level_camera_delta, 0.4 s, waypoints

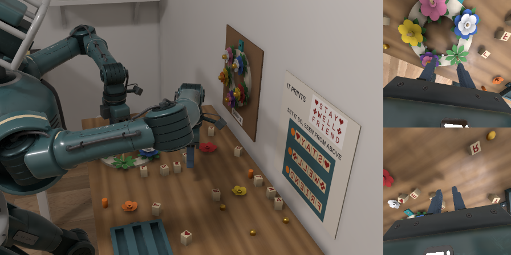R 4 677 1043, 0 100 0, 1 0 -100, 25. L -221 664 1155, 0 100 0, 51 0 -86, 50. Base. Camera 753, 1 48 88, 100 -1 0

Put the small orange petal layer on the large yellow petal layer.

R583501385500483500500 L540507352500514500500 B500500500
